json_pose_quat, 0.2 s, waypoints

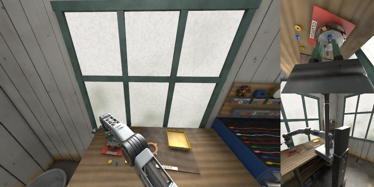R 525 429 123, 0 0 -100, 89 45 0, 28. Base. Camera 32 170 771, 89 3 -46, 4 -100 0
{"arm": {"position": [0.525, 0.429, 0.123], "rotation": [0.002, 0.523, 0.852, 0.001], "gripper": 0.028}, "base": [0.000, 0.000, 0.000]}

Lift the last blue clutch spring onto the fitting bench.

{"arm": {"position": [0.532, 0.434, 0.111], "rotation": [0.002, 0.536, 0.844, 0.001]}}
